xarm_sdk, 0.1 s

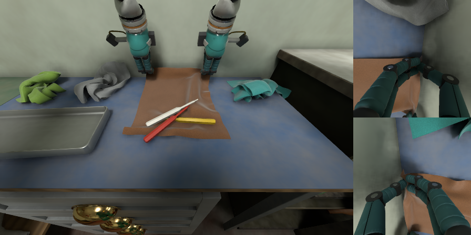R 624 -102 867, 40 0 -92, -92 0 -40, 0, tips 0 -19 144, 12 -5 144, -12 -5 144. L 624 100 869, 41 0 -91, 91 0 41, 0, tips 0 18 142, 12 8 142, -12 7 143. Base. Head 0 43. Camera 191 0 1048, 73 0 -68, 0 -100 0
right.set_servo_cartesian([623.7, -102.3, 866.7, -156.5, -0.2, -89.8])
right.set_gripper_position(0)
right.move_thumb(0.0, -19.4, 143.8)
right.move_index(11.5, -5.1, 144.1)
right.move_middle(-11.5, -4.5, 144.4)
left.set_servo_cartesian([624.0, 100.4, 868.7, 155.9, 0.0, 90.1])
left.set_gripper_position(0)
left.move_thumb(0.0, 18.0, 142.4)
left.move_index(11.5, 8.0, 142.5)
left.move_middle(-11.5, 7.1, 143.2)
base.move(0.0, 0.0, 0.0)
head.move(0.1, 42.9)

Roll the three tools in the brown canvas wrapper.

right.set_servo_cartesian([625.8, -102.3, 861.8, -156.0, -0.2, -89.8])
right.move_thumb(0.0, -3.8, 137.6)
right.move_index(11.5, -15.5, 137.5)
right.move_middle(-11.5, -15.9, 137.9)
left.set_servo_cartesian([626.1, 100.4, 863.7, 155.4, 0.0, 90.1])
left.move_thumb(0.0, 7.3, 137.9)
left.move_index(11.5, 15.4, 138.2)
left.move_middle(-11.5, 15.4, 138.5)
